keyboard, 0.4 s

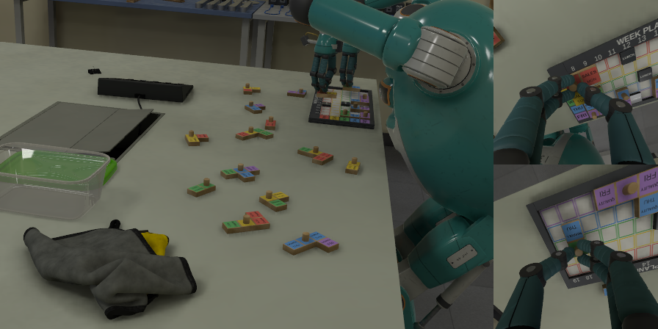R 358 487 2074, 1 100 0, -40 1 -91, 2, tips 0 -10 146, 12 10 147, -12 10 147. L 244 445 1808, -1 100 0, 58 1 81, 2, tips 0 10 146, 12 -10 147, -12 -8 146. Base. Camera 539, 2 36 93, 100 -7 0

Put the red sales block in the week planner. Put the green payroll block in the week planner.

R> f7 w1 x2 L> x2
